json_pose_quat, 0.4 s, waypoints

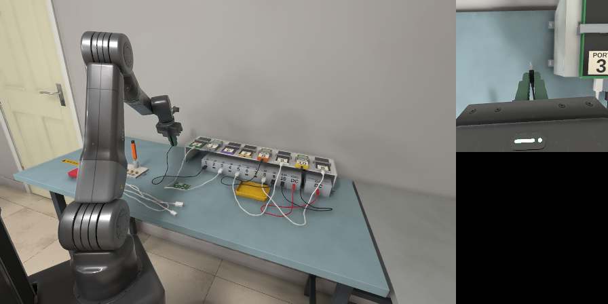R 462 455 98, 30 24 -92, 62 -78 0, 8. Base. Camera 44 -508 505, 57 72 -40, 80 -60 5
{"arm": {"position": [0.462, 0.455, 0.098], "rotation": [0.065, -0.926, -0.322, -0.187], "gripper": 0.008}, "base": [0.000, 0.000, 0.000]}

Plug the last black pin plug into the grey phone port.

{"arm": {"position": [0.452, 0.382, 0.170], "rotation": [0.063, -0.929, -0.313, -0.188], "gripper": 0.000}}
